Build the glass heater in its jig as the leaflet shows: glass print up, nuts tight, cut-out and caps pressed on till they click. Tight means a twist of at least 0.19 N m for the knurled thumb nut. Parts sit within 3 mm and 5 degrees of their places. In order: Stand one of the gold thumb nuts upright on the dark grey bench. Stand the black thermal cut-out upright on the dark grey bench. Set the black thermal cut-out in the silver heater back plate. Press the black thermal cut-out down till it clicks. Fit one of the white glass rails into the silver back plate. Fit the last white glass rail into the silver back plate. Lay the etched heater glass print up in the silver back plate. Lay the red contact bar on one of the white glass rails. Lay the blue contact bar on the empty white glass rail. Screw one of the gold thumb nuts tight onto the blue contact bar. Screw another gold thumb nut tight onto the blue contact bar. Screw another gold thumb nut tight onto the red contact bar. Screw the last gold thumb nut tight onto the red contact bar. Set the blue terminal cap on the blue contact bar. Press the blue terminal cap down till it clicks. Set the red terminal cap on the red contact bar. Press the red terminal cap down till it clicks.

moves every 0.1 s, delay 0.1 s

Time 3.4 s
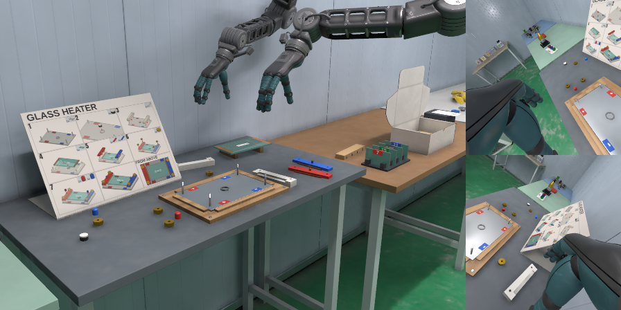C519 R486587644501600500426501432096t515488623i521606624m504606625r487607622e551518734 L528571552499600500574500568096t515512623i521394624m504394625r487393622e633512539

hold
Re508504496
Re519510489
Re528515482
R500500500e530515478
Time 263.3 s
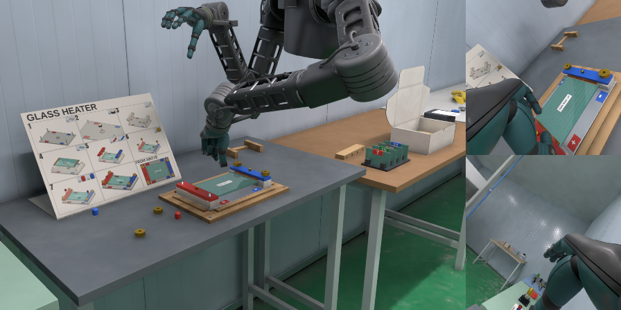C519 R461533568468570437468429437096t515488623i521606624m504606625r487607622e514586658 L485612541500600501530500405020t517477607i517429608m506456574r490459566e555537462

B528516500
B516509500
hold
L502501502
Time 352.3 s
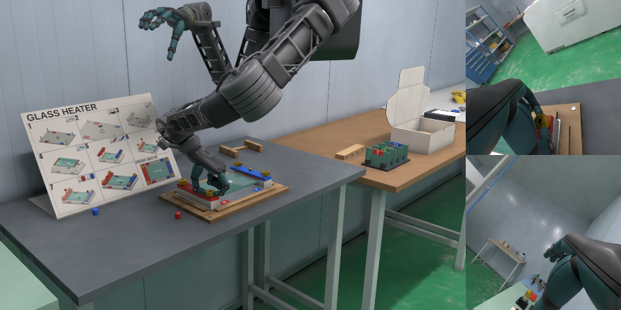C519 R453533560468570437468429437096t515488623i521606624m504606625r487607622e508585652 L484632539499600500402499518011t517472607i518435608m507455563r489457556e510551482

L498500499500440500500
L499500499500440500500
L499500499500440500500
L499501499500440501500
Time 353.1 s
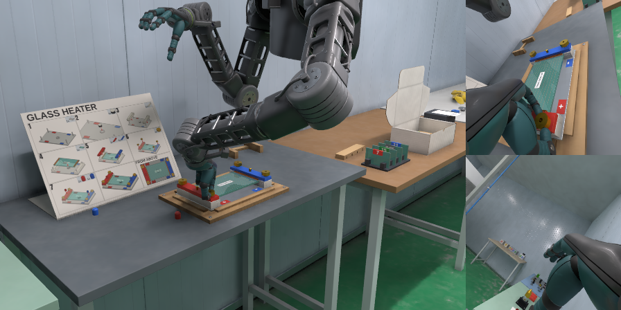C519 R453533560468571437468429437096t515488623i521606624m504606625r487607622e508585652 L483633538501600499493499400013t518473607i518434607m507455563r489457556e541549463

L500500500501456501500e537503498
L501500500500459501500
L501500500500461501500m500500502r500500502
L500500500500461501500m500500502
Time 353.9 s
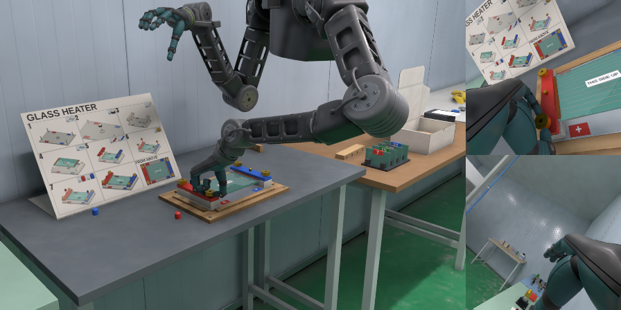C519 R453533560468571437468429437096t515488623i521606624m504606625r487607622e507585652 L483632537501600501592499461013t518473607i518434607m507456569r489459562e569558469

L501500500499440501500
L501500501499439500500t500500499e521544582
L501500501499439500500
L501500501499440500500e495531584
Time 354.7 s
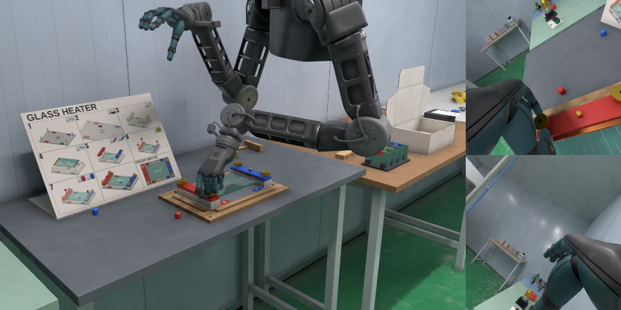C519 R453533560468571437468429437096t515488623i521606624m504606625r487607622e507586652 L484632537499600501553500585013t517473606i518434607m507456569r489459562e582584520

hold
Lt500500501
L500500500500502500500t500495501i500504501m500500504r501501504
L499500500500507500500t500495500
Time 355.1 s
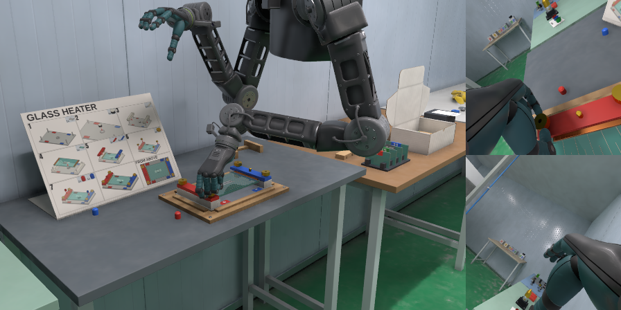C519 R453533560468570437468429437096t515488623i521606624m504606625r487607622e507586652 L484632537500600500553500585013t517473606i518434607m507456570r489459562e581584520

L499500500500517500500t500500499i500504501
L499500499500535500500t501494497i501506497r500500499e507485450
L499500498501551500500t502484492i503514491m500500497r500500497
L499500498501559500500t503476488i505520486
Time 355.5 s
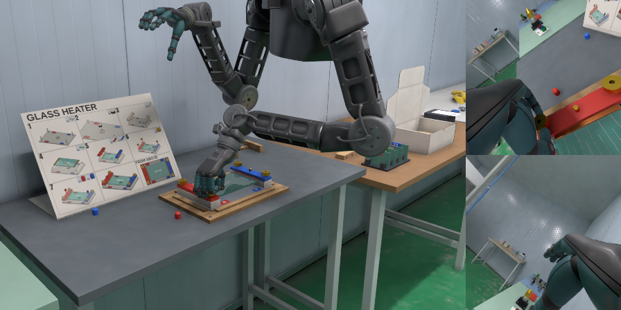C519 R453533560468571437468429437096t515488623i521606624m504606625r487607622e507586652 L483632537500600500572500569010t517472606i518436609m507456574r490460566e583581510

L498499499501560500500t502478489i504519488m500500497r500500497e482459418
L497498500501560500500i504519489m500500497r500500497
L497498500501559500500t501479490i504519490m500500497
L497499500501554500500t501480490i503518490m500500497r500500497
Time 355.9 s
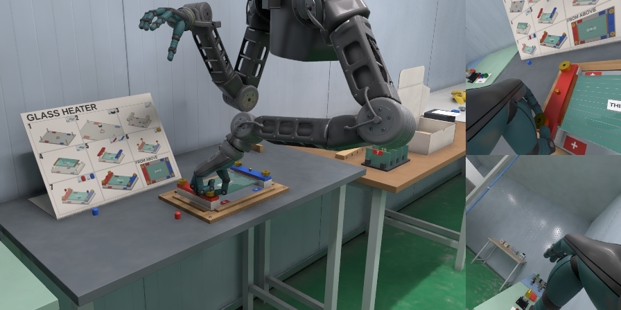C519 R453533560468570437468429437096t515488623i521606624m504606625r487607622e507586652 L483633537501600500600499493008t518470606i518437607m507456570r490460562e577566478

L497499500501548500500t501481490m500500497
L497499500501544499500t501482491i503517491m500500497r500499497
L498499501501542499500t502484492i500516491m500500497
L498499501501541500500i501515492r500499498
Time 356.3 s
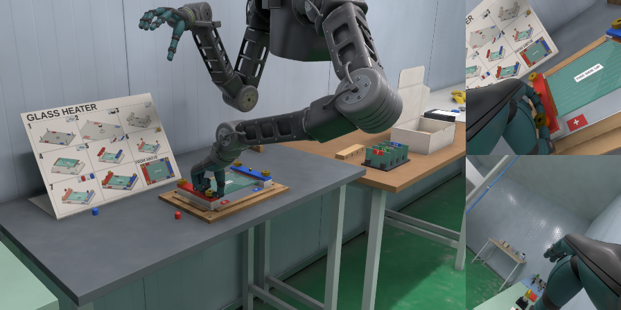C519 R453533560468570437468429437096t515488623i521606624m504606625r487607622e507586652 L483633538501600499566499425008t518469606i518437607m507456565r490459558e557549461

L498499500501542500500t501485493i503514493m500499498r499499498
L498499501501544499500t500486493
L499499502501547499500t500487494i501514493r500499499
L499499502501552499500i501513493
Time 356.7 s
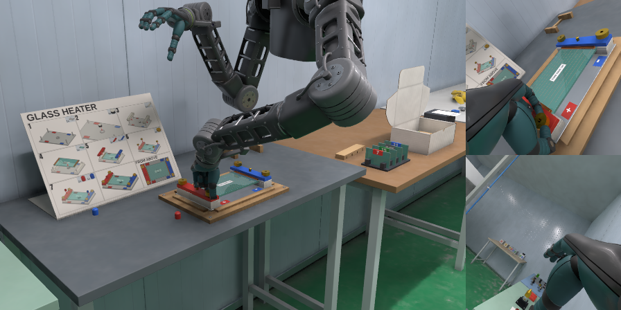C519 R453533560468571437468429437096t515488623i521606624m504606625r487607622e507586652 L483633538500600499520499402008t519469606i519437608m507455563r490458556e548548461

L499499502501557499500t500487494r500499500
L500499502500560499500
L500499502500561499500
L501499502500561499500t500488494
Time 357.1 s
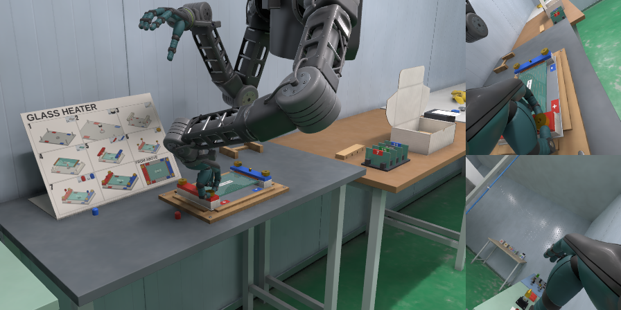C519 R453533560468571437468429437096t515488623i521606624m504606625r487607622e507586652 L483633538499600500447499415009t519470606i518437608m507455563r490457556e533553468

L501499501500561499500
L501499501500561500500e461497525
L501499501499561500500
L502499500499561500500
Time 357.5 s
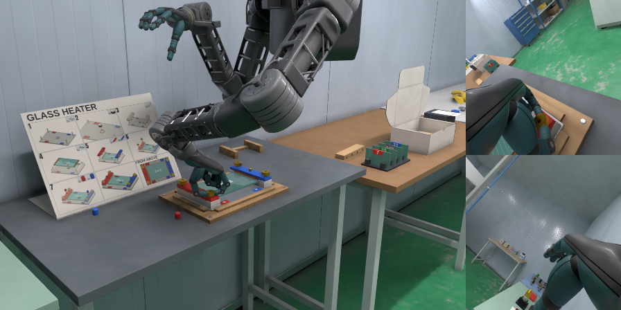C519 R453533560468570437468429437096t515488623i521606624m504606625r487607622e508585652 L483633538499600501400499494009t519470606i518437608m507455563r490457556e513554480

L502499500499557499500
L501499499499537499500
L501499500
L501499500499503500500
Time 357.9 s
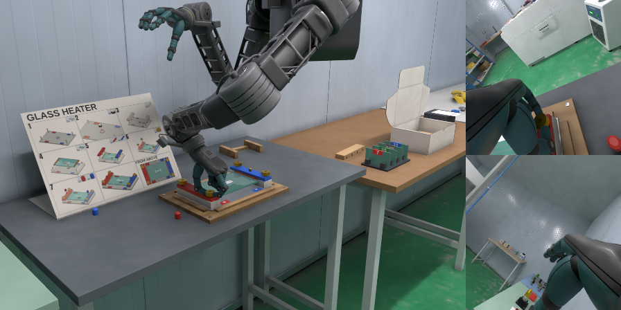C519 R453533560468571437468429437096t515488623i521606624m504606625r487607622e508585652 L484633538500600501416499554009t519470606i518437608m507455563r490457556e507552485

hold
L501499500500499500500t499490496i502510495
L501499500500494500500t500497499i501504499e496494498
L500499500500486500500t500501500i500499500e496491496
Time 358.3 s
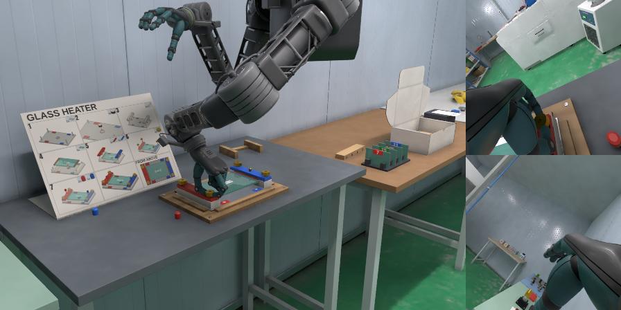C519 R453533560468571437468429437096t515488623i521606624m504606625r487607622e508585652 L484633538500600500417500555009t519470606i518437608m507455563r490457556e507552485

L500499500500468500500t500503501i500497500
L500499501500451500500t500504499i500497499
L499500500500441500500t500503499
L498500500500439500500
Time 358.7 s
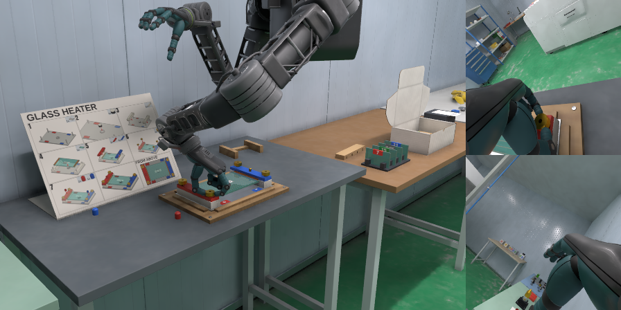C519 R453533560468571437468429437096t515488623i521606624m504606625r487607622e508585652 L484633539500600500402500517014t519473607i518434608m507455563r490457556e510551482

L498500499500439500500t499500500i499499500m500501503r500501503
L499499500500440500500m500501507r500501505
L498500499500440501500m500502507r500501505
L498500499500439501500t499500500m500500506r500501505
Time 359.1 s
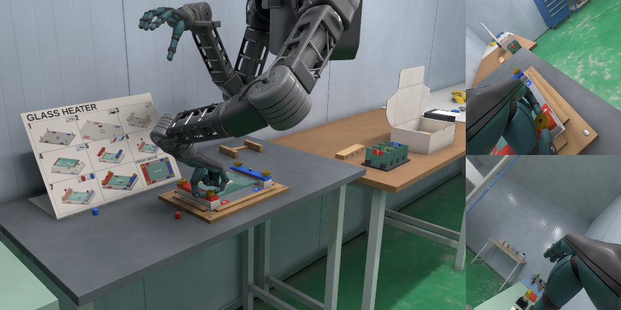C519 R453533560468570437468429437096t515488623i521606624m504606625r487607622e508585652 L483632539501600499429500429015t518474606i517432607m507456568r490458560e529552470

L499500498500439501500m500500505r500501505
L500499498500440501500r500501504e543485478
L500499499500446501500
L500499500501453501500r500501501e536496492
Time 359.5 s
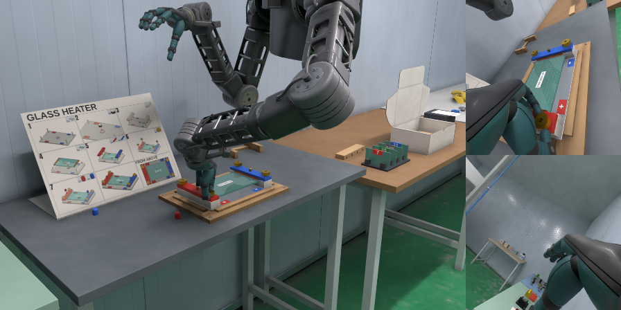C519 R453533560468571437468429437096t515488623i521606624m504606625r487607622e507586652 L483632538501600499507499400015t517474606i517432607m507457574r490459565e545548461

L500499501501457501500e541509502
L501500500500458501500e541514508
L501500500499459501500
L500500500499459501500
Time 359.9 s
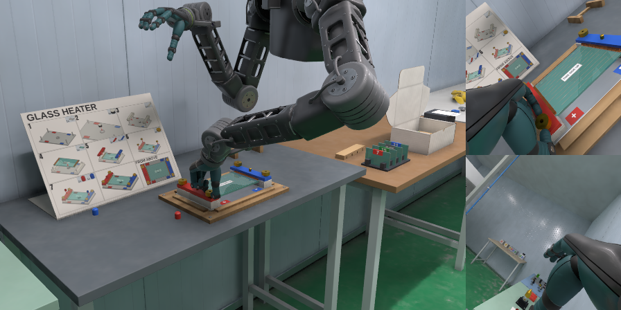C519 R453533560468571437468429437096t515488623i521606624m504606625r487607622e507586652 L483632538501600500557499418015t517474606i517432607m507457574r490460566e557550462

L500500501500455501500e540530528
L501500501500451501500
L502500500499446501500
L501500499499443500500
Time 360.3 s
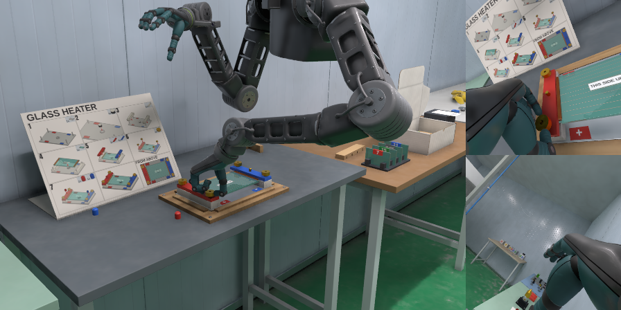C519 R453533560468571437468429437096t515488623i521606624m504606625r487607622e507586652 L483632538501600501594500467015t517474606i517432607m507457574r490460566e573561472

L501500499499458500500
L500499500499480500500
hold
hold
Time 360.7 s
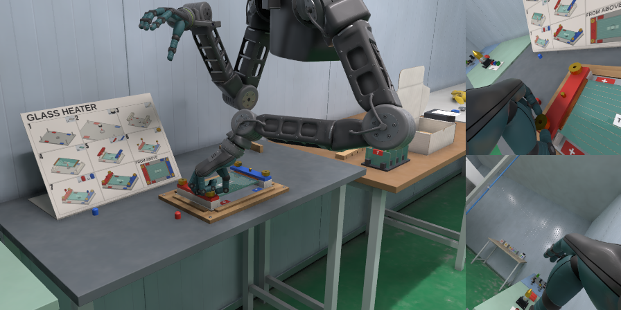C519 R453533561468571437468429437096t515488623i521606624m504606625r487607622e507586652 L483632537500600501597499523015t517474606i517432607m507457574r490460566e584573492

hold
hold
L500499500499501501500i501505500
hold
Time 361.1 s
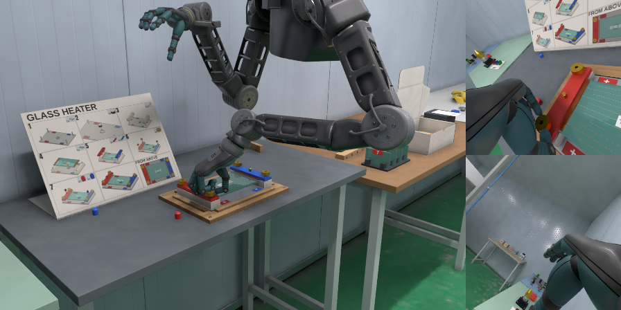C519 R453533560468571437468429437096t515488623i521606624m504606625r487607622e507586652 L483632537500600501597499523015t517475606i517432607m507457574r490460566e584574493

L501499500i501505500
L500499500500502500500i500505500
L500499500500512500500t501491497i501508496m500500499r500500499
L500500500500523500500t502482493i503515491m500500497r500500497
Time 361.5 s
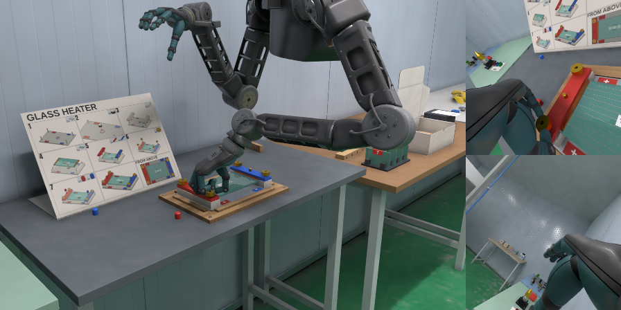C519 R453533560468571437468429437096t515488623i521606624m504606625r487607622e507586652 L483631537499600500598501521013t517475606i518437608m507457574r490460566e584573492

L500500500500529500500t502477490i504519487
L499500500500529500500t501480491i504518488m500500497r500500497
L499501501501530500500t501478490i504521487m500500497r500500497
L499501501501530500500t501476488i505523485m500500497
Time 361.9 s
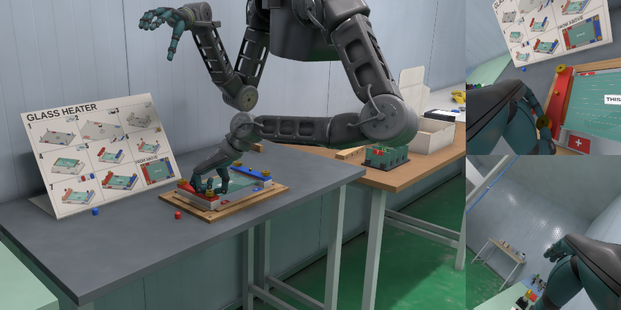C519 R453533560468570437468429437096t515488623i521606624m504606625r487607622e507586652 L483631537499600500598501481010t519472606i518437608m507457570r490460562e576563475

L499502500500530500500t501475487i505524484m500500497r500499497
L499503501500529500500i505524483m500500497r500499497
L499503501500530500500m500500497
L499504501501530499500i505524483m500500497r500499498
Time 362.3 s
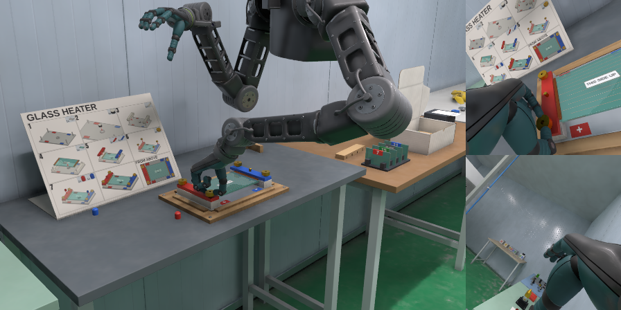C519 R453533560468570437468429437096t515488623i521606624m504606625r487607622e507586652 L483631537499600500584501446009t519471607i518437609m507457567r490459559e568556467

L500504501500530499500
L500505502500530500500
L501505502500531500500m500499499r500499499
L501505502501529500500
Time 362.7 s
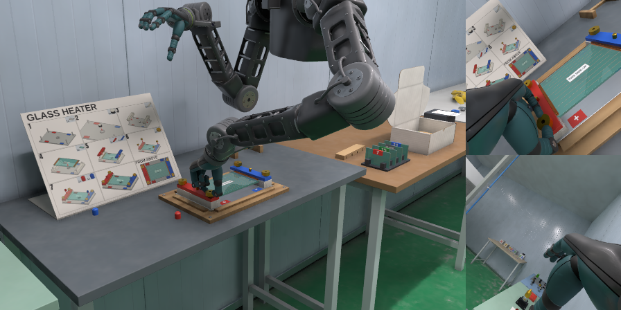C519 R453533560468570437468429437096t515488623i521606624m504606625r487607622e507586652 L482631538500600500556500417009t522471606i518437609m507457564r490458557e557549461

L501505502501520500500
hold
hold
Lt495476487i506525482m500499499
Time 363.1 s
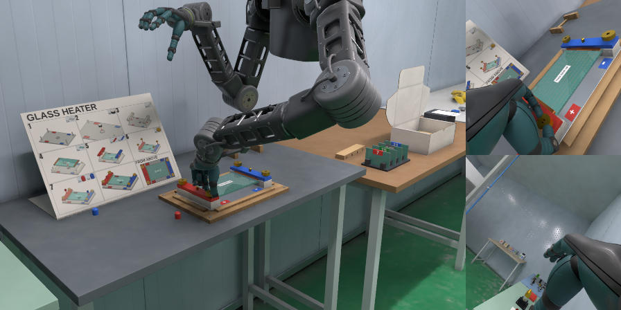C519 R453533560468570437468429437096t515488623i521606624m504606625r487607622e507586652 L482631538499600501531501405009t523471606i518437609m507456563r490457556e552549461

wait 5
L502503501t497480490i504521486
L502502501t498492497i502509496
L502501501500501499500t500501500i500499500
L502500501t499503500i499497500
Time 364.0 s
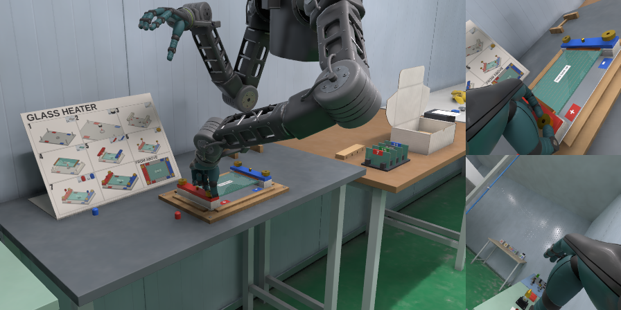C519 R453533560468570437468429437096t515488623i521606624m504606625r487607622e507586652 L482631538499600501532501405010t523471606i518437609m507455562r490457556e552549461

L501493501t500506501i499495499
L500484500500500500500t497509502i499492499m500501505r500501504
L495472500500496500500t495504500i499494499m500501506r500502506
L488464500500490500500i500497500m500500506r500502507
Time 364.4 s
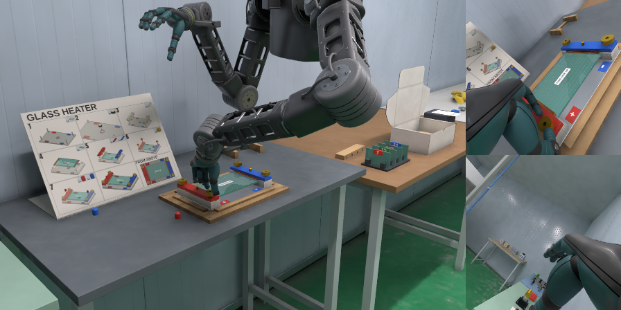C519 R453533560468571437468429437096t515488623i521606624m504606625r487607622e507586652 L483628538500600501531501405019t522477607i517431608m507455563r490458557e552548460

L471465499500481500500t497498499m500500506r500501505
L454472498500473500500i500501500m500501505r500500504
L442484498500468500500m500501504r500500502
L439494498500468500500t499500500
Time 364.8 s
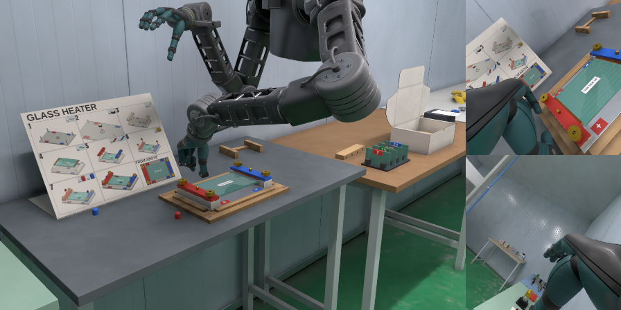C519 R453533560468570437468429437096t515488623i521606624m504606625r487607622e507586652 L472615537500600501553500415020t518477607i517428608m507456572r490460565e550546460

L445502498500473501500
L455506498499479501500
L470509498499487500500
L482510499500493500500
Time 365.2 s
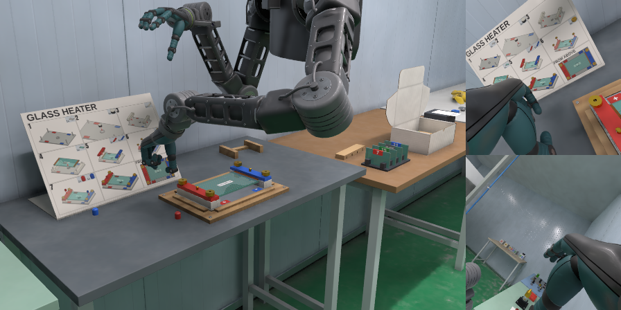C519 R453533560468571437468429437096t515488623i521606624m504606625r487607622e507586652 L450614537500600501581500441019t517477607i517429608m507456574r490460566e541556467

L492507499500497501500
hold
L501501500
hold
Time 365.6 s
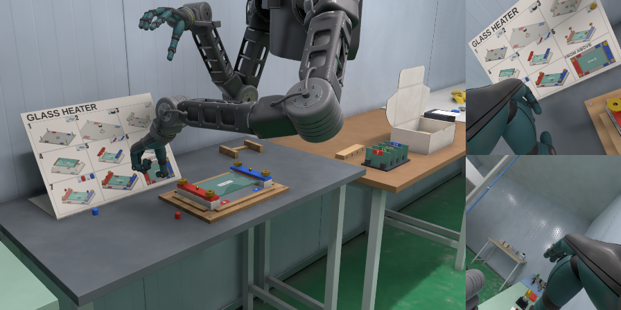C519 R453533560468571437468429437096t515488623i521606624m504606625r487607622e507586652 L445617536500600501585501447020t517477607i517429608m507456574r490460566e539558470

hold
hold
hold
L501500500
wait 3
Lt500500501i500499502m500500502
Lt501505508i500492510m499499512
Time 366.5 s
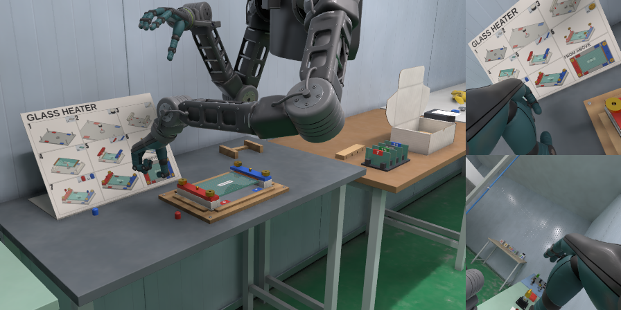C519 R453533560468571437468429437096t515488623i521606624m504606625r487607622e507586652 L445617536499600501585501447020t517477607i517429608m507457574r490460566e539558470

Lt502517516i501479516m498486535
Lt499528515i505471513m499463546
Lt500528508m501443536
Lt498518501i506491501m502453516
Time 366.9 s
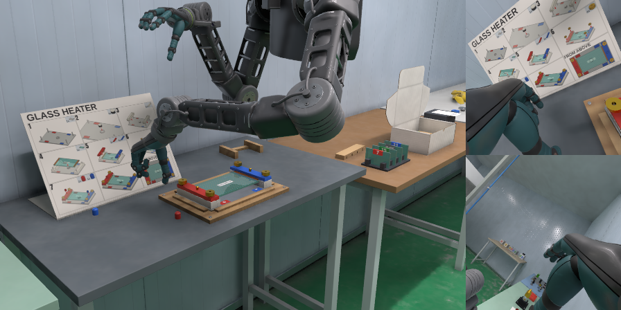C519 R453533560468571437468429437096t515488623i521606624m504606625r487607622e507586652 L445617536499600500585501447067t517500624i519401625m505433618r490460566e539558470

Lt498508498i503495499m501472502
Lt498503499i502497499
hold
hold
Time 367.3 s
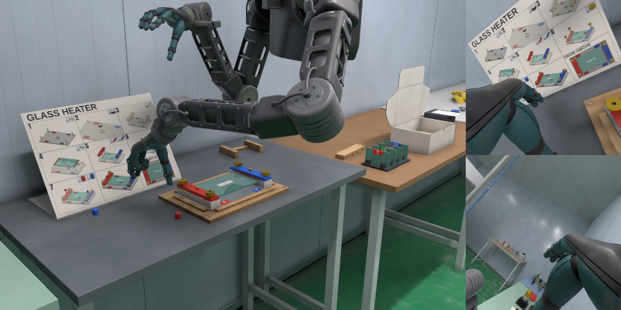C519 R453533560468571437468429437096t515488623i521606624m504606625r487607622e507586652 L445617536499600500585501447096t515513623i524395624m506394625r490460566e539558470

Lm500499500
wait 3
L495496499500498500500t500483502i500516501m500512500
L488492499500496500500
L475491499500491500500t500486501i500513500m500512500
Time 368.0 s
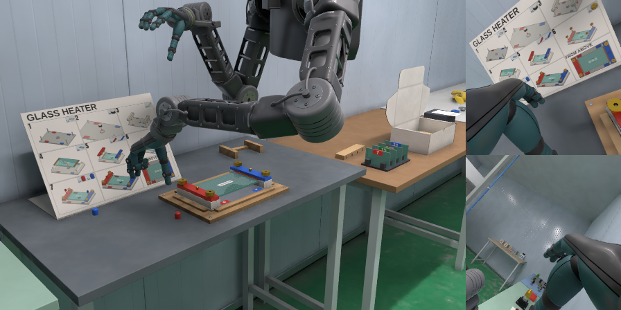C519 R453533560468571437468429437096t515488623i521606624m504606625r487607622e507586652 L444616536499600500586501448086t515504625i524404626m506400625r490460566e539558470

L465493499500486500500t500490500i500512500m500512500
L453496498500478500500t500489499i500513500m500512500
L446499497500473500500t500489499i500512500m500512500
L444507498499470500500t500489500i500512500m500512500e463513539
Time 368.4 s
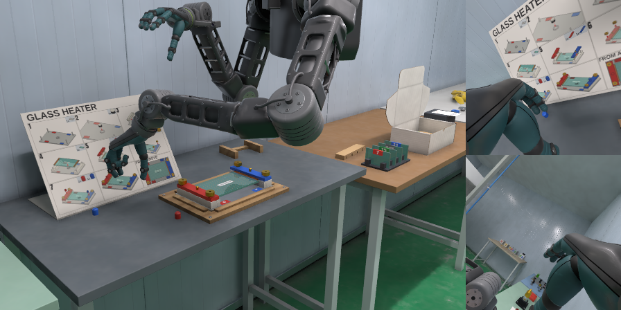C519 R453533560468571437468429437096t515488623i521606624m504606625r487607622e507586652 L429614535500600501595500470055t515489624i524421625m506416625r490460566e531562477

L447516498499471501500t500490500i500511500m500512500
L461524498499476501500t500491500i500505500m500512500
L476529499500483501500t500498500i500503500m500505500
L489526499499490500500t500497500m500504500
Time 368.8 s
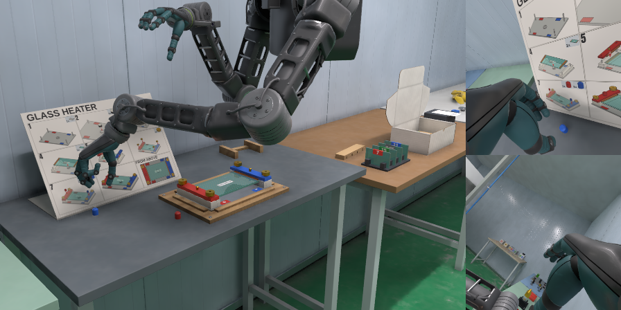C519 R453533560468571437468429437096t515488623i521606624m504606625r487607622e508585652 L410621535500600500600500506031t515477624i524431625m506430625r490460566e517567493

L496519499499494500500t500499500i500501500m500501500
L499509500t501492498i500504499m500505498
L501504500500499501500t500498500i500501500m500501500
Lt500492498i499504499m500504499r500500499
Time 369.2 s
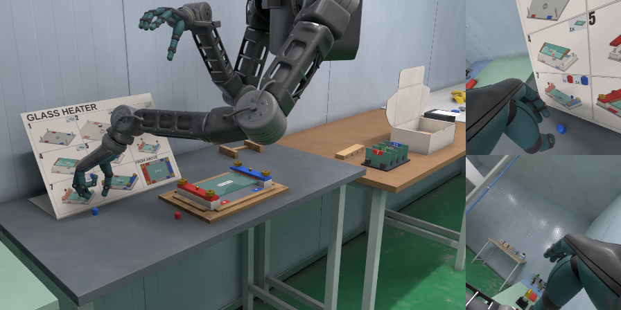C519 R453533560468571437468429437096t515488623i521606624m504606625r487607622e507585652 L408627535500600500599500514024t516473624i524434625m506434624r490460566e515569499

Lt499503501i500499501m500499501r500500501
L499501500t500502501r500500501
L495506502
L493513505i500499500m500499500
